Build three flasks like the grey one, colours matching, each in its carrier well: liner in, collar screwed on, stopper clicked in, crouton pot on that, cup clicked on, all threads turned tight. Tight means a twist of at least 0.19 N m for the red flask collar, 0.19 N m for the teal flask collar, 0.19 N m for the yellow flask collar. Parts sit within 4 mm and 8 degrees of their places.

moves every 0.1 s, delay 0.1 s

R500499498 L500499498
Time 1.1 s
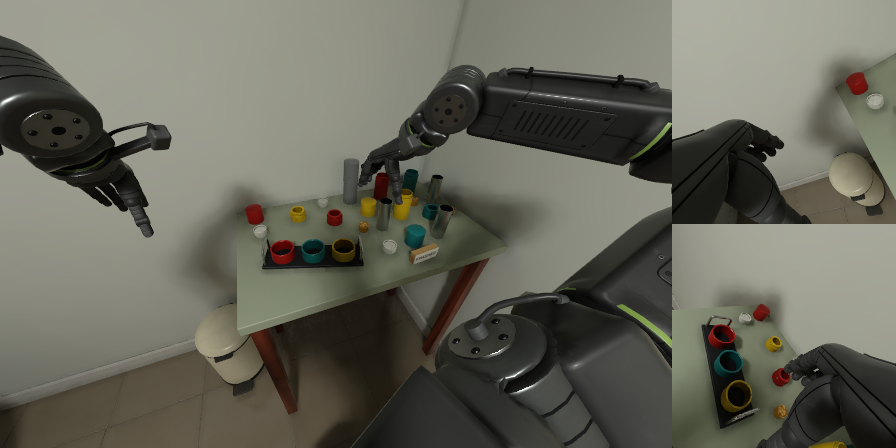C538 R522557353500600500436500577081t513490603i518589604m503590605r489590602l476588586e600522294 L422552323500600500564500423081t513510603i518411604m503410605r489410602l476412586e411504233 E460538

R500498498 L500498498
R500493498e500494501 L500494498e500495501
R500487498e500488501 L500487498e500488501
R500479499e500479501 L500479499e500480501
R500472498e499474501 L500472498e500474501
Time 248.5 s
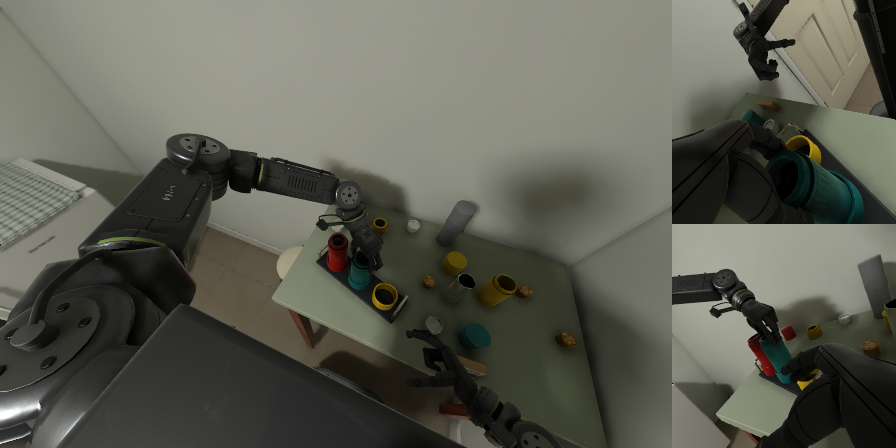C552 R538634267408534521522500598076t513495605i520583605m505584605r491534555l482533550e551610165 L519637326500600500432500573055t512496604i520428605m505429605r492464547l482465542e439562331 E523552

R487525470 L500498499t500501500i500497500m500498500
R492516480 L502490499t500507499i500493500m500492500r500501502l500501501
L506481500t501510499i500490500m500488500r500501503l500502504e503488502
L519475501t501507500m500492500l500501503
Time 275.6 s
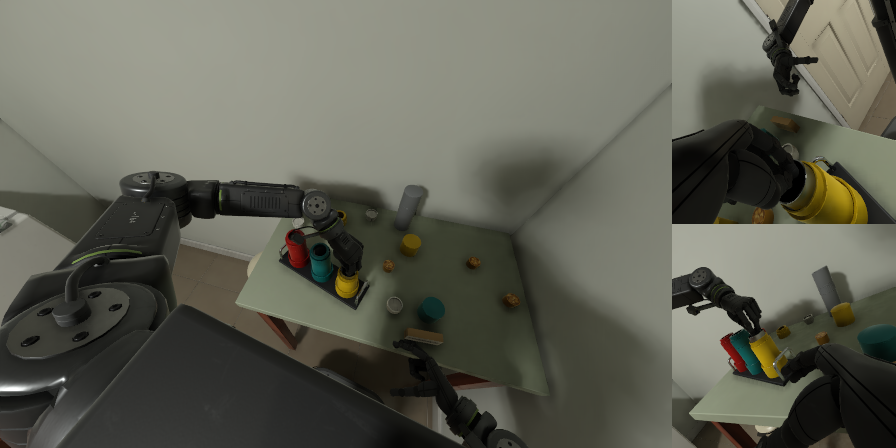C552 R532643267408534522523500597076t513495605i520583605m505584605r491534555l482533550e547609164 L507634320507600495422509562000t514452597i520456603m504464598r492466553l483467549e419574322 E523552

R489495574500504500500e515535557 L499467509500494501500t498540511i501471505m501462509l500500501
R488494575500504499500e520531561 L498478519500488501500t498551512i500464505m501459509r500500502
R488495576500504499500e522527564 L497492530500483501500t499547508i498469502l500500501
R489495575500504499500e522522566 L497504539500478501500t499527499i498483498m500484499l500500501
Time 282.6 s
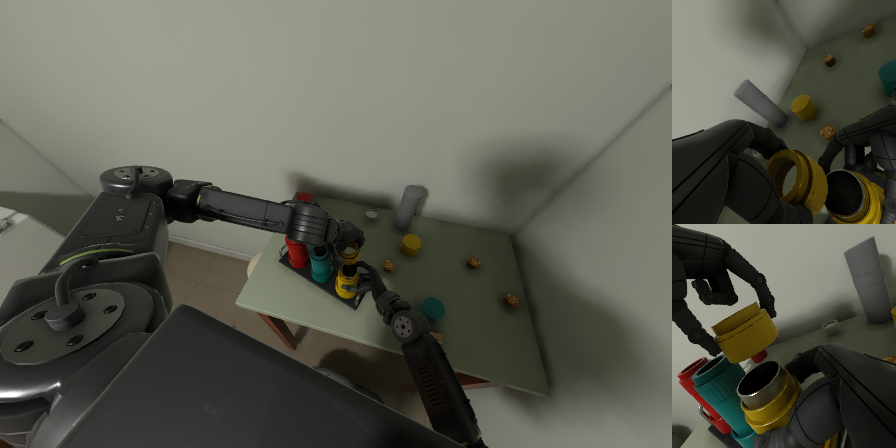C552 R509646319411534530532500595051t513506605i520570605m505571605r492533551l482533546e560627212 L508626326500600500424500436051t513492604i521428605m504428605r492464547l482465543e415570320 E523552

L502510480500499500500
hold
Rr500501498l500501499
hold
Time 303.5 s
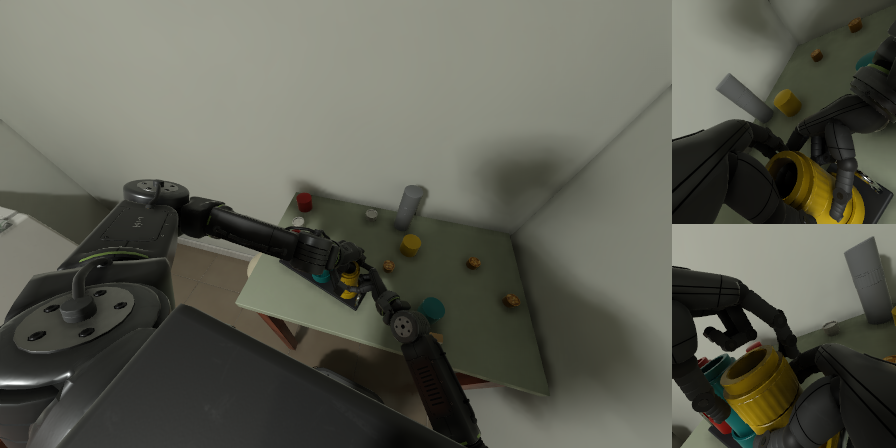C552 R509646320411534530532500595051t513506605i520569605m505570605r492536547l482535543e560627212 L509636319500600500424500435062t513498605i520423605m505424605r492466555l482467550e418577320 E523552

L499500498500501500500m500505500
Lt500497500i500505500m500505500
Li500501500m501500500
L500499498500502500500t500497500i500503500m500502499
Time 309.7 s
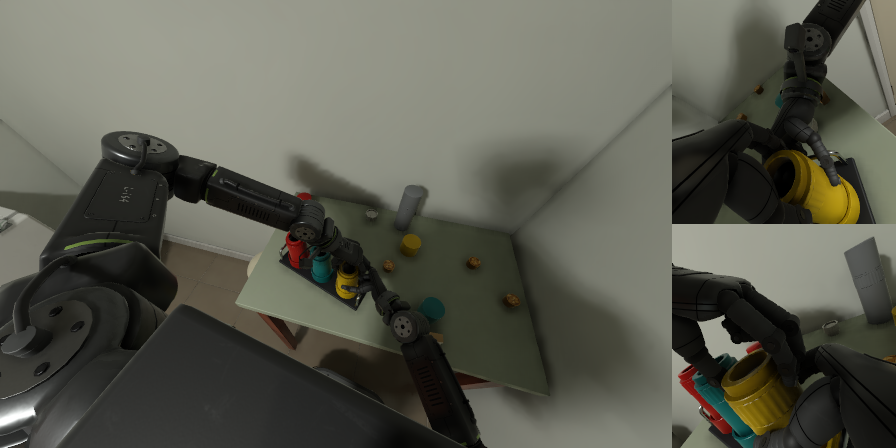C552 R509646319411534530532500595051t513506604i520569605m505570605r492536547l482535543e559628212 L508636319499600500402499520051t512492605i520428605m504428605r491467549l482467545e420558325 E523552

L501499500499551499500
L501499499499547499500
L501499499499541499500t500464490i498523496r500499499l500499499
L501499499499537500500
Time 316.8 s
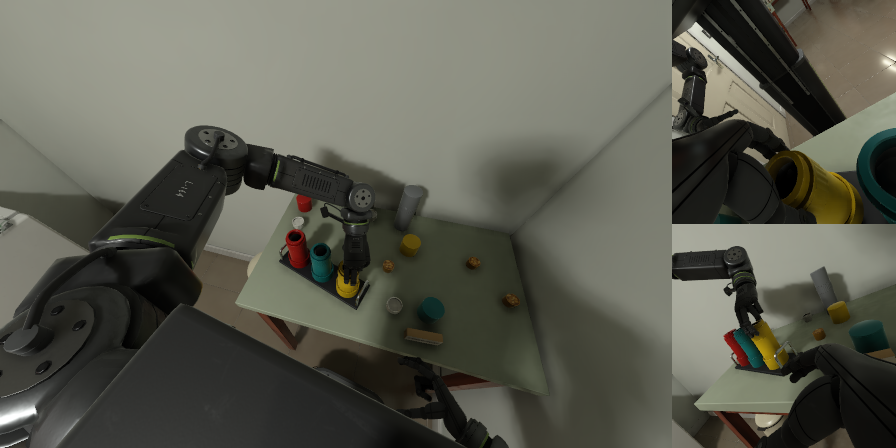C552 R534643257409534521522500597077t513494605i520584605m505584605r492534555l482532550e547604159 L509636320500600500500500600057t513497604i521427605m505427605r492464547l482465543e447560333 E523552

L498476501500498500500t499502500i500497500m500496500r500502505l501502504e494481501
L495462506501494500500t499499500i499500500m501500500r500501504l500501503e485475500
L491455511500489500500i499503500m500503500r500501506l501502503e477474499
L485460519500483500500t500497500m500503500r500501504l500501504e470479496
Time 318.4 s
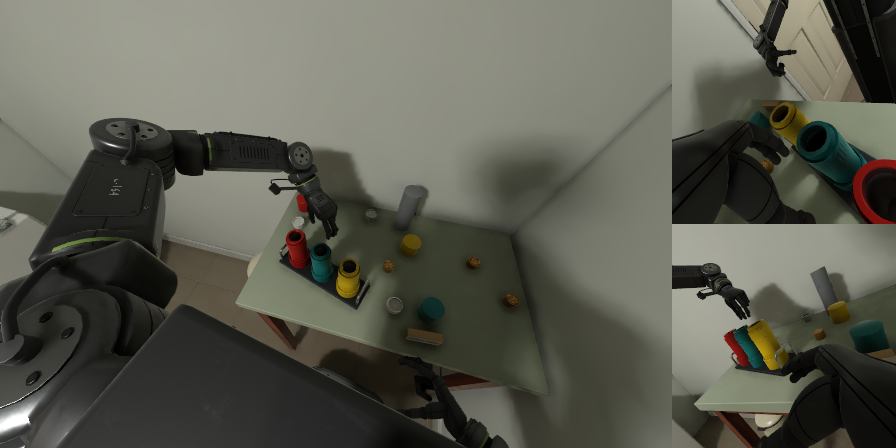C552 R534643257409534521522500597077t513494605i520584605m505584605r492534555l482532550e547604159 L489627349500600500427500569059t513497604i520425605m505425605r492466555l482467550e421553326 E523552

L476511532501473500500
L476511532500473500500
L476511532500473500500e490503494
L477511532500473500500
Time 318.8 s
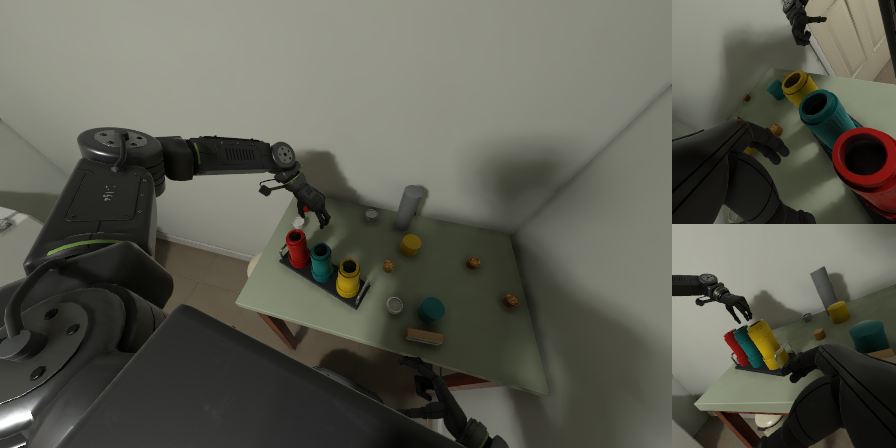C552 R534643257409534521522500597077t513494605i520584605m505584605r492534555l482532550e547604159 L482631359500600499411500545059t513497604i520425605m505425605r492466555l482467550e417555324 E523552

L477511532501473500500
L477512532501473500500
L477513531501473500500
L477517531501473500500
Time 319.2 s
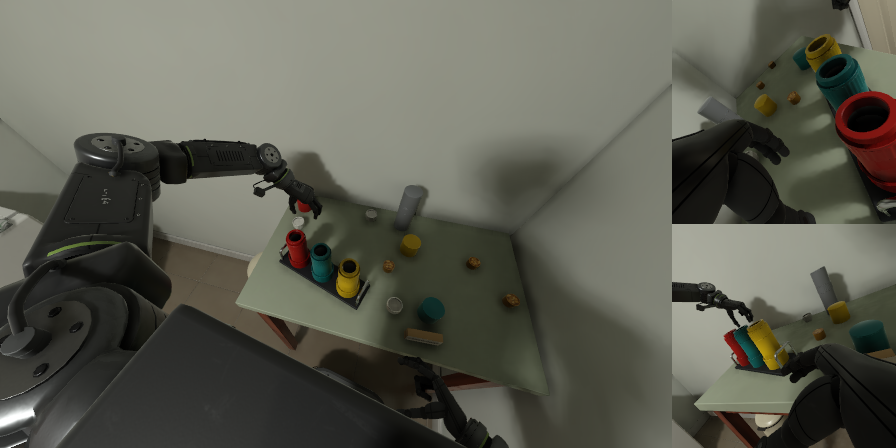C552 R534643257409534521522500597077t513494605i520584605m505584605r492534555l482532550e547604159 L475635369500600499402500519059t513497604i520425605m505425605r492466555l482467550e415557323 E523552

L477523531501473501500
L479536529501476501500
L482546524501479501500
L488547516501486500500e514537501
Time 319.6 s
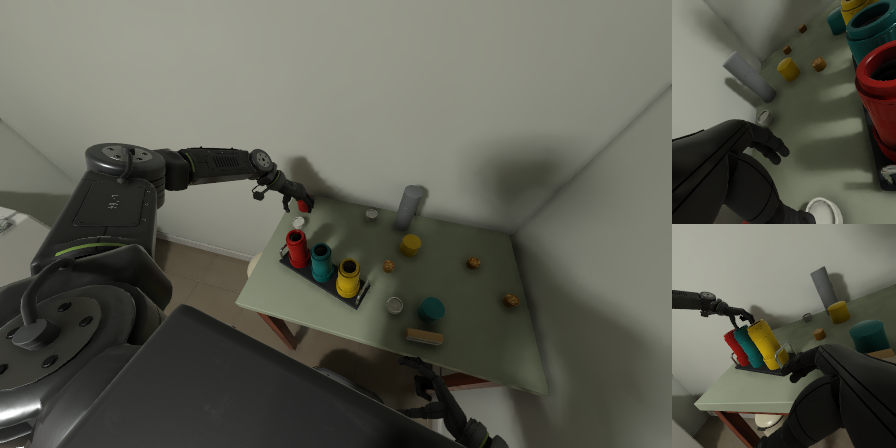C552 R534643257409534521522500597077t513494605i520584605m505584605r492534555l482532550e547604159 L469641377500600499400500494059t513497604i520425605m505425605r492466555l482467550e415561322 E523552

L493542508501491500500
L497528502
hold
L500506499
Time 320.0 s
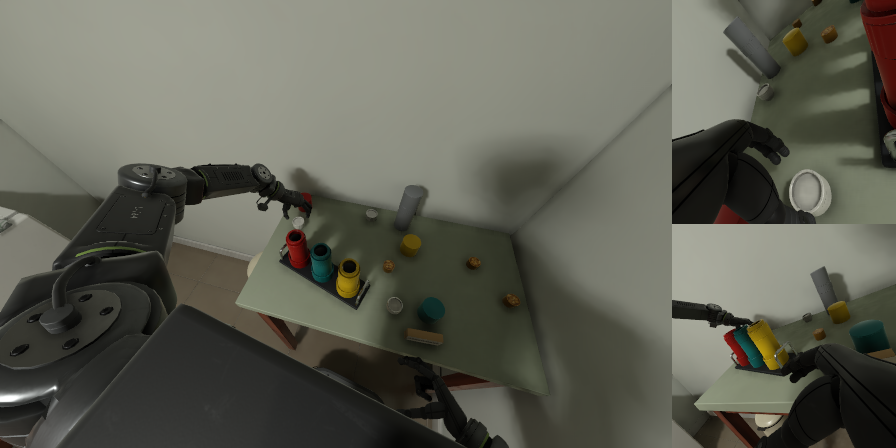C552 R534643256409535521522500597077t513494605i520584605m505584605r492534555l482532550e547604159 L465654382500600500402500481059t513497604i520425605m505425605r492466555l482467550e419570322 E523552

hold
hold
hold
hold
hold
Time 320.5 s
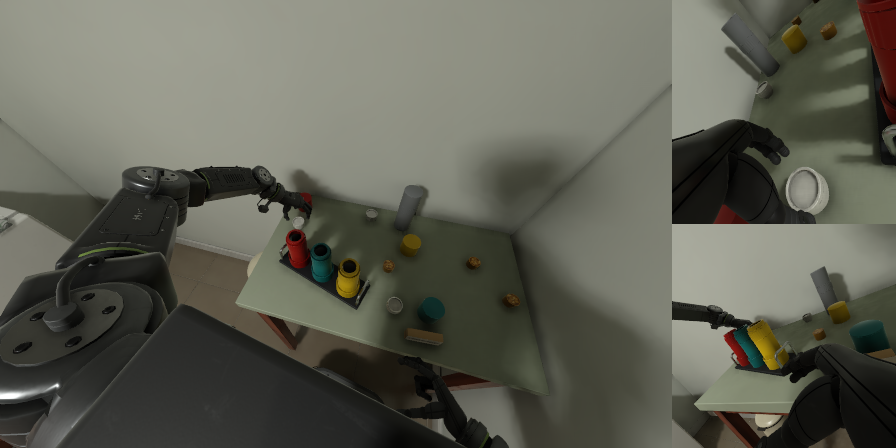C552 R534643257409534521522500597077t513494605i520584605m505584605r492534555l482532550e547604159 L465655382500600500402500481059t513497604i520425605m505425605r492466555l482467550e419572322 E523552

L500498499
hold
hold
L500498499
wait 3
L501506499
L501514498t500496500i500503500m500503500
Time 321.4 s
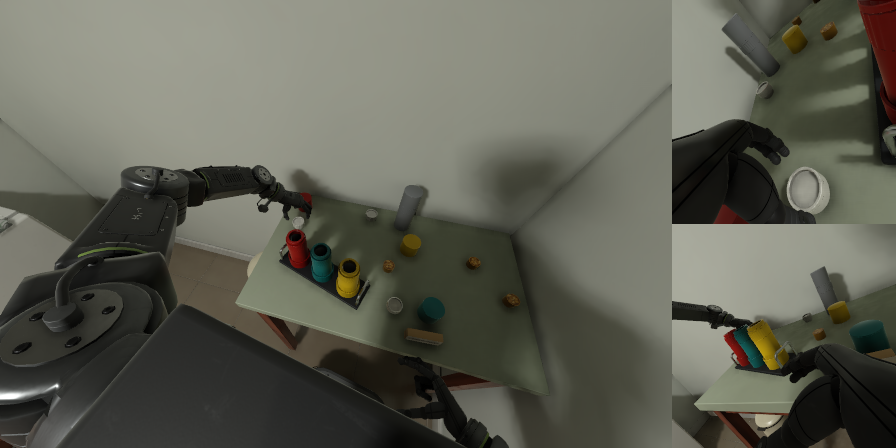C552 R534643257409534521522500597077t513494605i520584605m505584605r492534555l482532550e547604159 L465655382500600500402500481059t513497604i520425605m505425605r492466555l482467550e419572322 E523552

L501519498t500494500i500505500m500505500
L501520498t500494500i500505500m500505500
L500515499t500495500i500505500m500505500
L500508499500501500500t500495500i500505500m500505500
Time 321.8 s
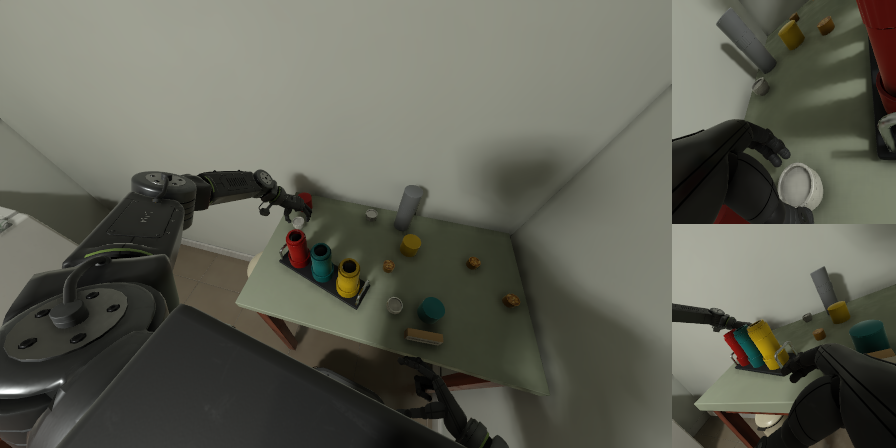C552 R534643257409534521522500597077t513494605i520584605m505584605r492534555l482532550e547604159 L465660382500600500402500481050t513492604i520429605m505429605r492466555l482467550e422575322 E523552

Lt500496500i500505500m500505500
Lt500496500i500505500m500505500
Lt499500500i500505500m500505500
Lt500497500i500501500m500502499
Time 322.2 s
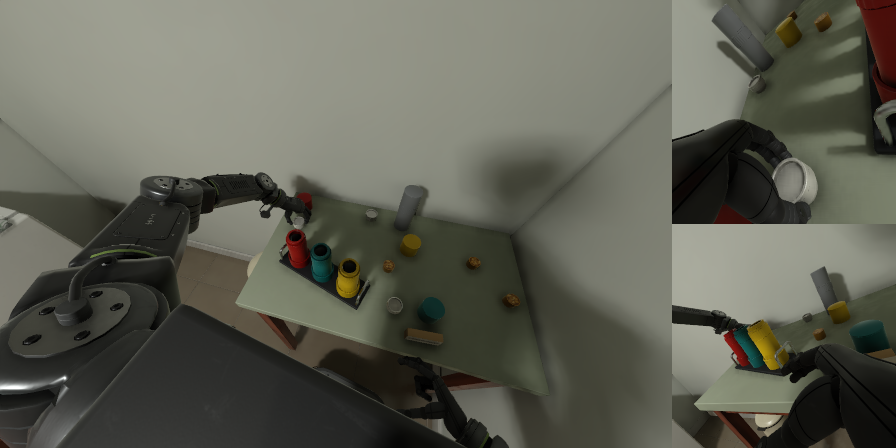C552 R534643257409534521522500597077t513494605i520584605m505584605r492534555l482532550e547604159 L465662382500600500402500482041t513488604i520435605m505435606r492466555l482467550e423577322 E523552

Lt501489499i500503500m500504499r500500499l501500499
Lt502482497i499506499m500506498r500500497l501500498
Lt502481497i499508499m500508498
Lt501481496i499510498m500510497l501500498
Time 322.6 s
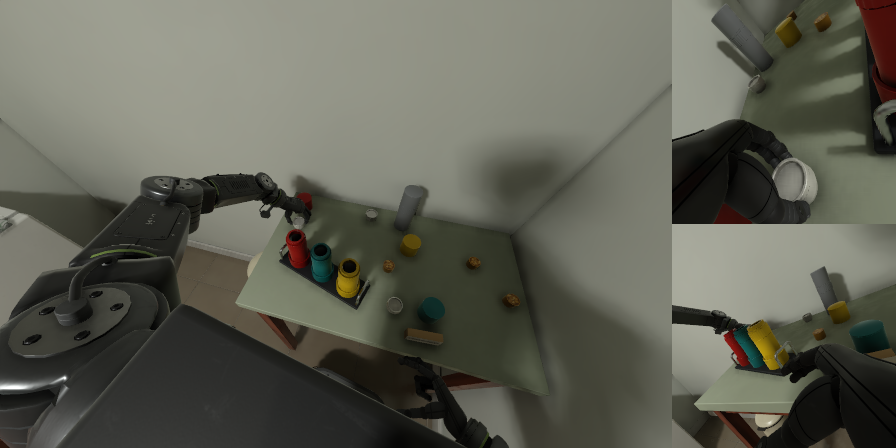C552 R534643257409534521522500597077t513494605i520584605m505584605r492534555l482532550e547604159 L465662382500600500402500482038t513486604i520436606m505436605r492466554l482467548e423577322 E523552

L500498498r500500498l501500498
L500489497r500500498
L501476495500501500500r500500498l500500498
L502459489500505500500
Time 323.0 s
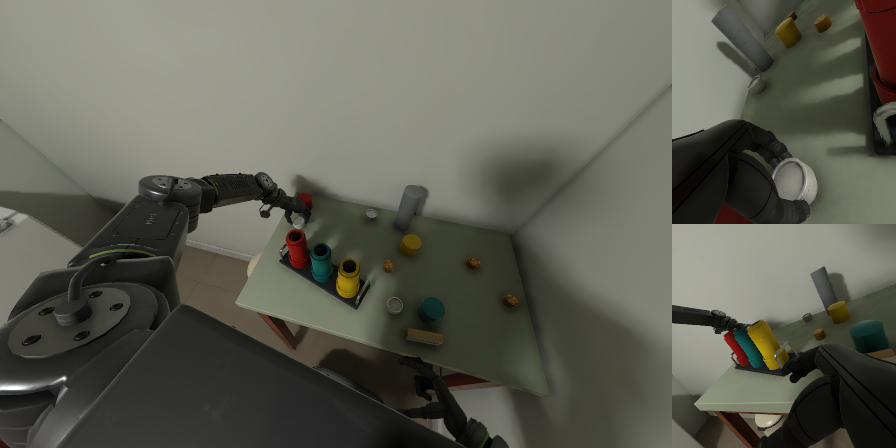C552 R534643257409534521522500597077t513494605i520584605m505584605r492534555l482532550e547604159 L465661382500600500402500482037t513486604i520436605m505436605r492467551l483467546e423577322 E523552

L503446482500508500500r500500498l500500498
L504438473500513500500
L505436466500516500500
L506437459500519500500r499499498l500499499
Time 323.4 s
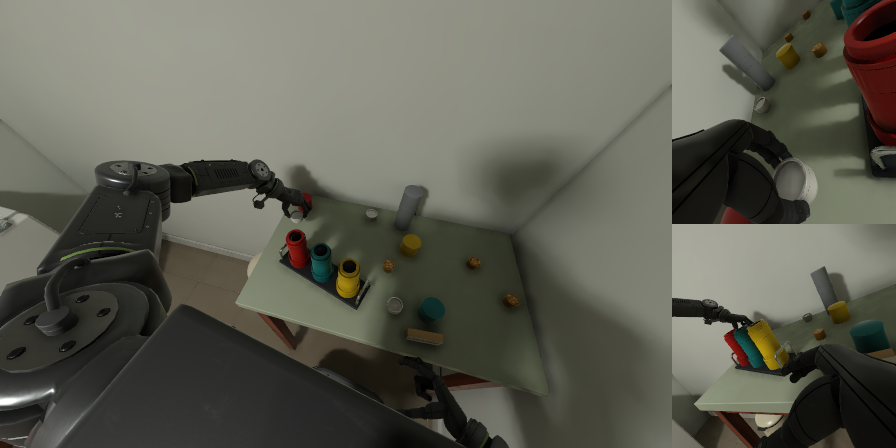C552 R534643256409534521522500597077t513494605i520584605m505584605r492534555l482532550e547604159 L466646377500600500400500490037t513486604i520436605m505436605r492467549l483467544e414567320 E523552

L506439455499521500500
L507442451499523500500
L507445448499524500500
L507452447499525500500
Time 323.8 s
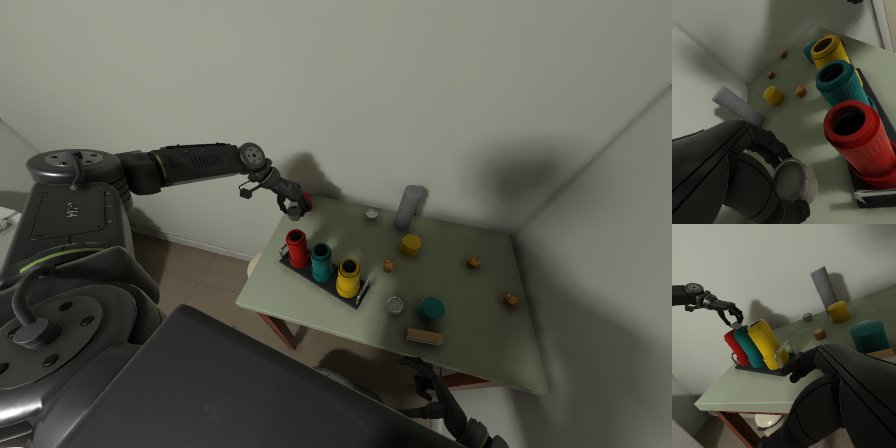C552 R534643257408534521522500597077t513494605i520584605m505584605r492534555l482532550e547604159 L468628364500600501401500512037t513486604i520436605m505436605r491466548l482466543e404558315 E523552

L507462448499524500500
L506480455499521500500
L505497463499517500500
L504513476499512500500e500501500
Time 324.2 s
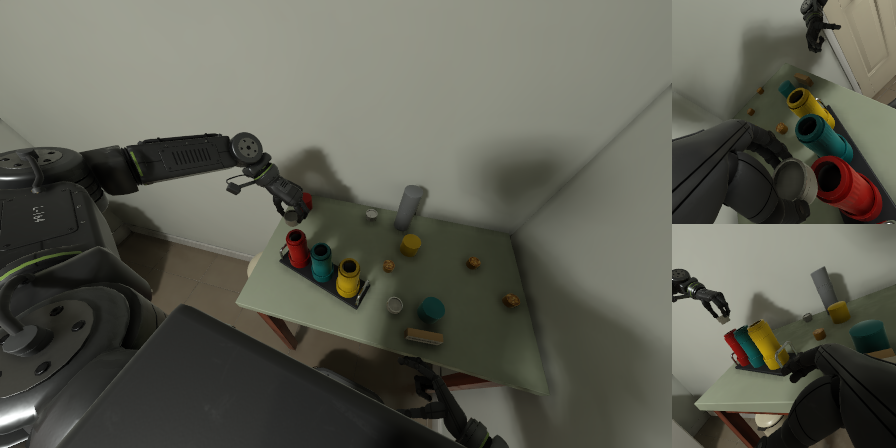C552 R534643257409534521522500597077t513494605i520584605m505584605r492534555l482532550e547604159 L470617349500600501406500535037t513486604i520436605m505436605r491466548l482466543e399555310 E523552

L503521486e503502503
L502519493
hold
hold
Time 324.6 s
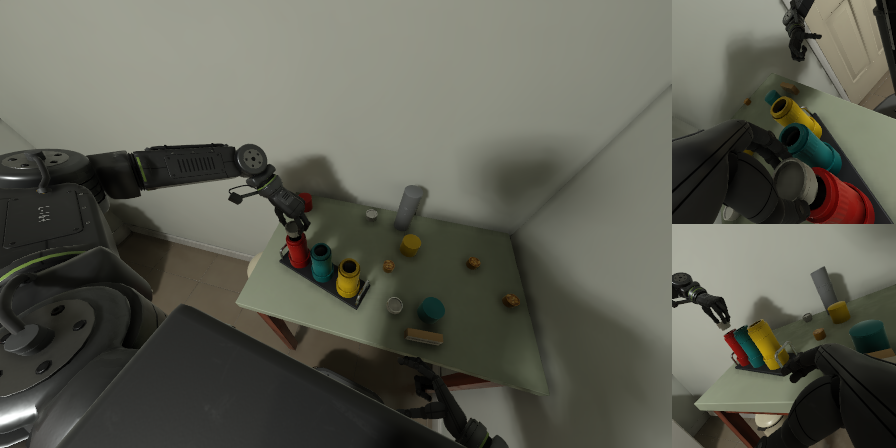C552 R534643257409534521522500597077t513494605i520584605m505584605r492534555l482532550e547604159 L470623345500600500409500542037t513486604i520436605m505436605r491466548l482466543e399555310 E523552

hold
hold
L500503499
L500506500499500499500
L500509500
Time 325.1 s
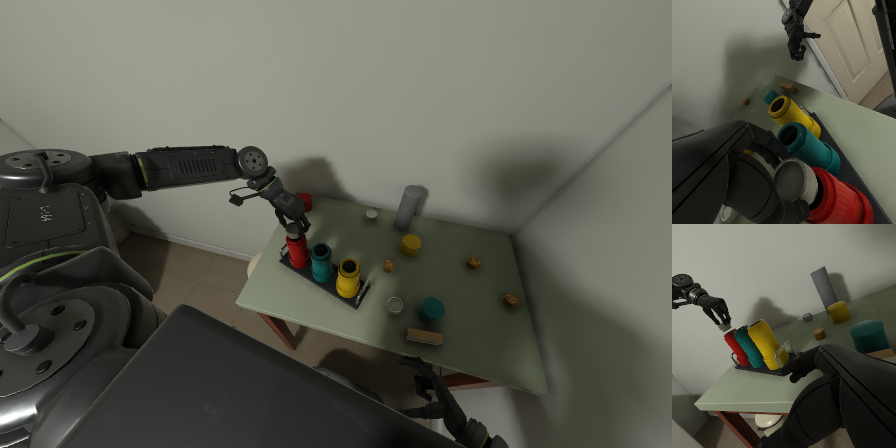C552 R534643257409534521522500597077t513494605i520584605m505584605r492534555l482532550e547604159 L470623345500600500409500542037t513486604i520436605m505436605r491466548l482466543e399556311 E523552

L500510500
L500510499
L500510499
L501507499
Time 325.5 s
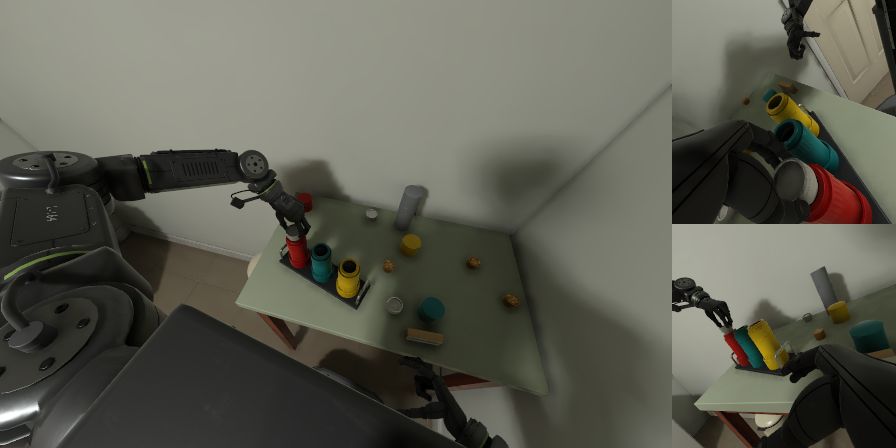C552 R534643257409534521522500597077t513494605i520584605m505584605r492534555l482532550e547604159 L470627345501600499409501542037t513486604i520436605m505436605r491466548l482466543e400557311 E523552

hold
hold
hold
hold
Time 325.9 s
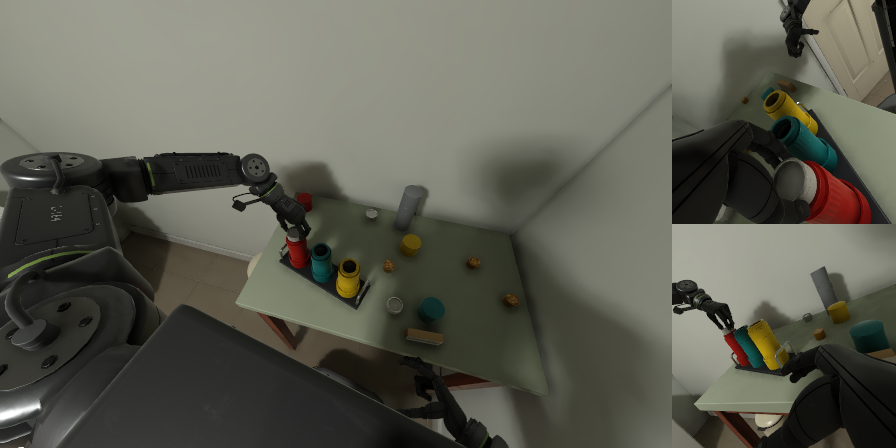C552 R534643257409534521522500597077t513494605i520584605m505584605r492534555l482532550e547604159 L470629345501600499409501542037t513486604i520436605m505436605r491466548l482466543e400557312 E523552

Lt503477495i499512498m500511498r500499500l500499500
L500500498500501501500t504465488i498519496m500517495
L500503498t505460484i498521494m499520493
L500507499t504459482i497522493m499521492r500499499l500499500
L500511499500500500500i497523493
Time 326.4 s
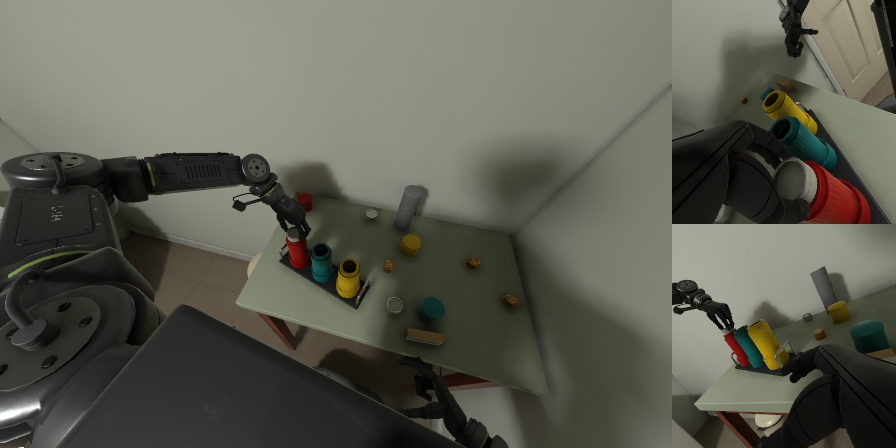C552 R534643257409534521522500597077t513494605i520584605m505584605r492534555l482532550e547604159 L470629345500600499410501543036t513485604i521437605m505437605r491465548l482466543e400557312 E523552

L500513499r500499499
L500513499
L499511499
L499506500
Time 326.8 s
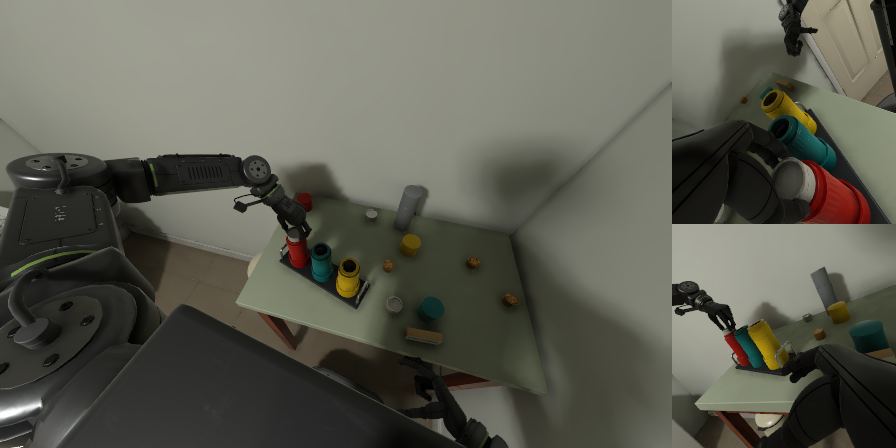C552 R534644257409534521522500597077t513494605i520584605m505584605r492534555l482532550e547604160 L470630345501600499410501543036t513486604i520437605m504438604r492464547l482465543e401558313 E523552

L499501500
L499496500
L499493500
L500493499
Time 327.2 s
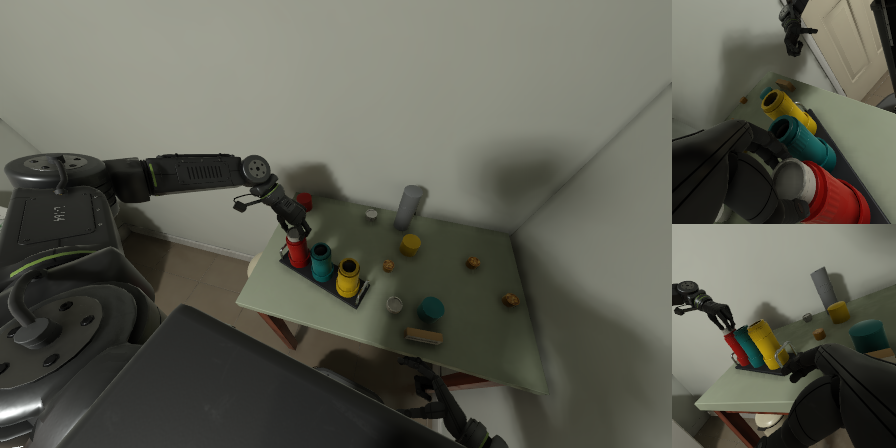C552 R534643257409534521522500597077t513494605i520584605m505584605r492534555l482532550e547604160 L470629345500600499410501543036t513486604i520437605m504438604r492464547l482465543e400558312 E523552

L500493499
hold
hold
hold
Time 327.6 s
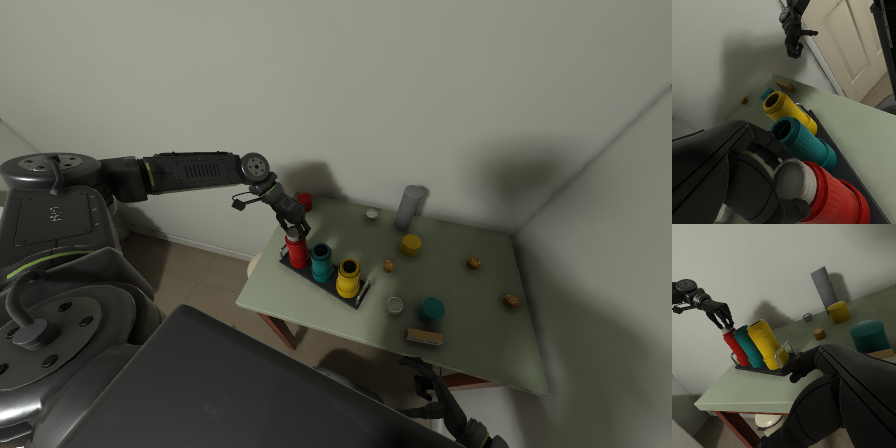C552 R534643257409535521522500597077t513494605i520584605m505584605r492534555l482532550e547604159 L470628345500600499410501543036t513486604i520437605m504438605r492464547l482465543e400557311 E523552

hold
L501502499
L501505499t503468490i498516496m500516495
Lt501488498i499506499m500506499
Lt500501500i500499500m500499500
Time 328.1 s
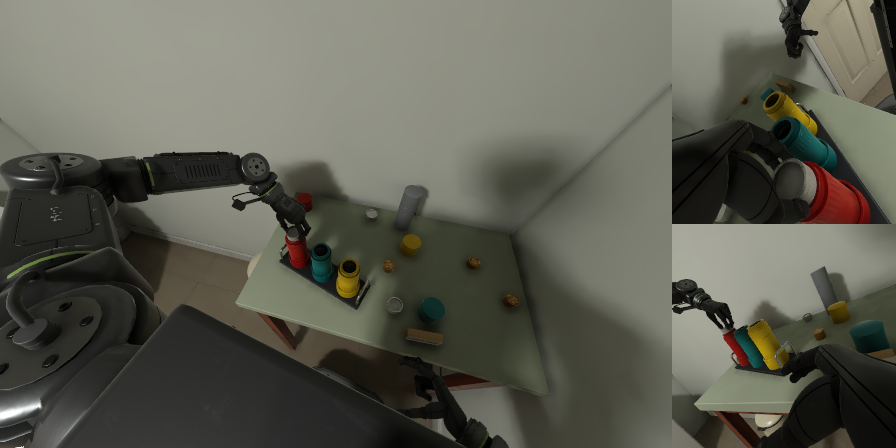C552 R534643257409534521522500597077t513494605i520584605m505584605r492534555l482532550e547604159 L470628345500600499410501543036t513486604i520437605m504438605r492464547l482465543e400558312 E523552

Lt500501500i500499500m500499500
Lt500501500i500498500m500498500
L500500499t500501500i500498500m500498500
Lt500505500i500494500m500494500r500501501l500501501
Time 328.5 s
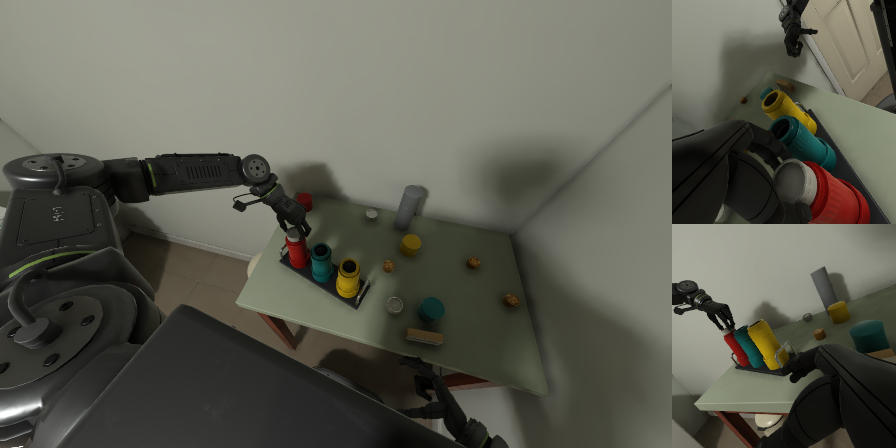C552 R534643257409534521522500597077t513494605i520584605m505584605r492534555l482532550e547604159 L470629345500600499410501543041t513489604i520435605m504436605r492464547l482465543e400558312 E523552

Lt500510500i500489500m501489500l500500502
Lt500508500i500492500m501492500r500502505l500501503
Lt500504500r500501504l501502503
Lt500499500l501502504
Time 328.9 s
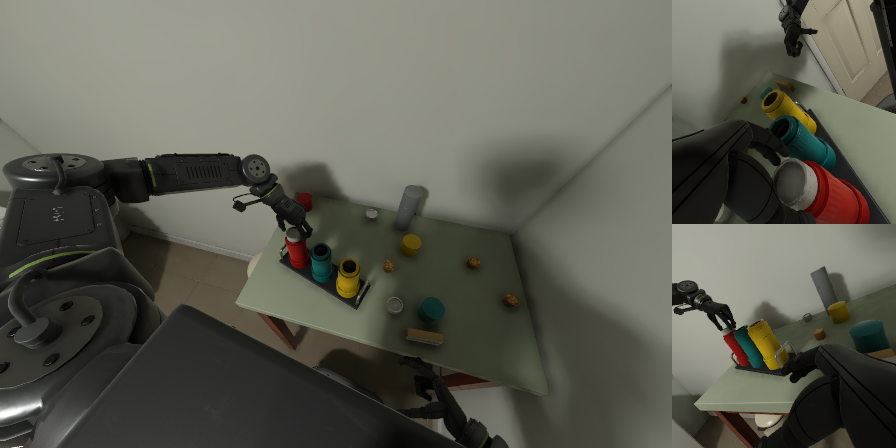C552 R534643257409534521522500597077t513494605i520584605m505584605r492534555l482532550e547604159 L470629345500600499410501543059t513498604i520426605m505426605r492466550l481466545e400558312 E523552

L501497499r500500502
L502489498l500500503
L506478496500501500500r500500502
L518470489
